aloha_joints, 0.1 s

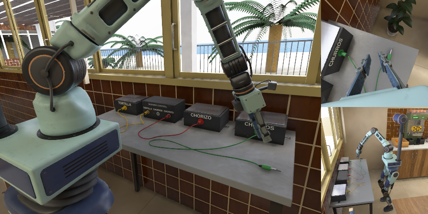R joints 55 46 20 101 -68 22 76, 480 -423 907, 22 -36 -90, -85 -52 0, 28. Torso joints 419. Base. Camera -241 -444 1238, 81 50 -31, 51 -86 -6
[0.961, 0.807, 0.355, 1.762, -1.181, 0.391, 1.324, 0.20, 0.419, 0.000, 0.000, 0.000]

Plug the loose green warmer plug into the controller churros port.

[0.910, 0.803, 0.290, 1.764, -1.150, 0.432, 1.479, 0.20, 0.420, 0.000, 0.000, 0.000]
